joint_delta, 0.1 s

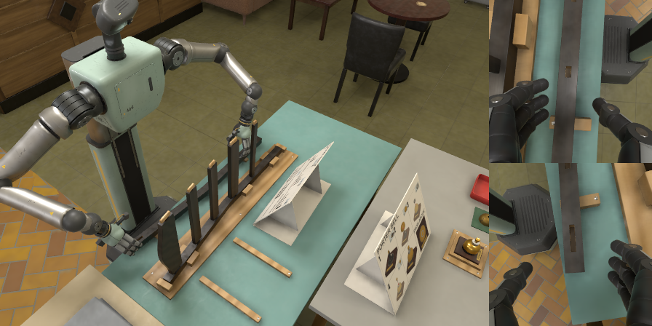R joints -33 64 9 119 -69 -8 110, 291 -329 92, 5 42 -91, 99 -12 -1, 101, tips 0 -60 145, 23 59 147, 0 59 147, -23 59 147. L joints -3 69 -17 108 -70 -2 105, 350 341 91, -1 -42 -91, -100 2 0, 58, tips 0 39 145, 23 -37 147, 0 -37 147, -23 -37 147. Torso joints 760. Base. Camera 1113 -755 1375, -38 59 -71, 82 57 3

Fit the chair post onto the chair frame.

R530481449460520482463481t500510500i500489500m500488500r500489500 L513477466467517483469499t500499500i500500500m500500500r500500500 B500500500
